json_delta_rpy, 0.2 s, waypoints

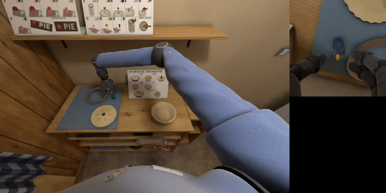R 809 334 142, 24 7 -97, -30 95 0, 48, tips 0 -36 176, 15 34 178, -15 34 178. Base. Head 0 49. Camera 137 0 829, 66 0 -75, 0 -100 0

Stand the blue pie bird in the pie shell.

{"arm": {"position": {"x": 0.0, "y": 0.0, "z": -2.0}, "rotation": {"roll": -0.1, "pitch": 0.0, "yaw": 0.0}, "thumb": {"thumb_x": 0.0, "thumb_y": -0.1, "thumb_z": -0.1}, "index": {"index_x": 0.0, "index_y": 0.0, "index_z": -0.1}, "middle": {"middle_x": 0.0, "middle_y": 0.6, "middle_z": -0.3}}, "base": {"forward": 0.1, "left": 0.3, "turn_left": 0.0}, "head": {"pan": 0.5, "tilt": -0.9}}
